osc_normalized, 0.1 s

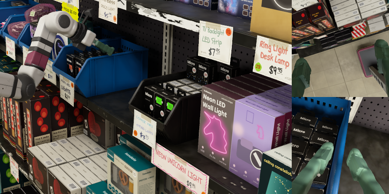R 645 -80 162, 84 1 -55, 1 -100 -1, 24. L 289 286 258, 43 -4 -90, -7 -100 1, 100. Camera -185 -1490 612, 54 76 -36, 82 -57 2

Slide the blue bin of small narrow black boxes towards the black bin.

[0.011, 0.000, -0.035, 0.000, 0.000, 0.000, 0.52, 0.000, 0.000, 0.000, 0.000, 0.000, 0.000, -1.00]
